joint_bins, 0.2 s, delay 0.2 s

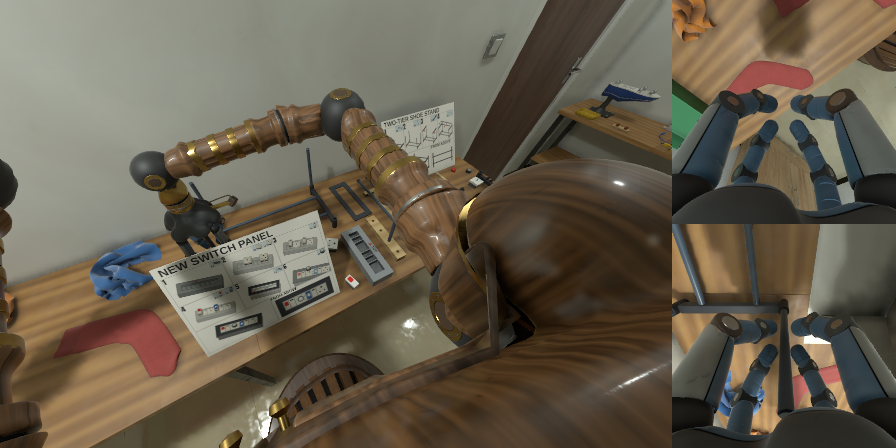R joints 16 93 -97 99 92 -83 -49, 616 82 955, -1 0 -100, -67 75 1, 32, tips 0 -25 179, 26 0 179, 0 26 179, -26 0 179. L joints -4 100 79 100 -102 -99 -8, 512 662 1148, 0 0 -100, 0 -100 0, 30, tips 0 25 179, 25 0 179, 0 -25 179, -25 0 179. Torso joints 297. Base. Head -32 51. Camera 102 -38 1535, 53 -33 -78, -53 -85 0

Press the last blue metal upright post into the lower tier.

129 138 136 128 139 122 127 42 128 128 128 128 128 128 128 128 128 128 128 128 128 128 128 128 128 128 128 39 128 128 128 128 128 128 128 128 128 128 128 128 129 128 128 128 128 128
